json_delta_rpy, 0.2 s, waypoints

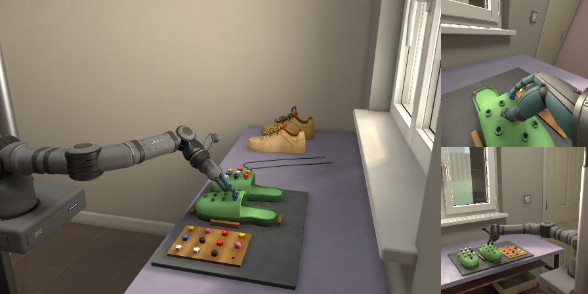R 657 225 113, 57 26 -78, 45 -89 3, 22, tips 13 16 105, 16 63 105, 5 37 62. Base. Camera 919 -798 617, -26 91 -33, 96 27 -1

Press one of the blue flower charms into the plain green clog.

{"arm": {"position": {"x": 1.9, "y": 1.5, "z": 5.3}, "rotation": {"roll": 0.6, "pitch": 2.6, "yaw": 0.3}, "thumb": {"thumb_x": 0.1, "thumb_y": 0.0, "thumb_z": 0.0}, "index": {"index_x": -6.0, "index_y": -1.0, "index_z": 0.5}, "middle": {"middle_x": 0.0, "middle_y": 0.1, "middle_z": -0.6}}, "base": {"forward": 0.1, "left": 0.1, "turn_left": 0.0}}
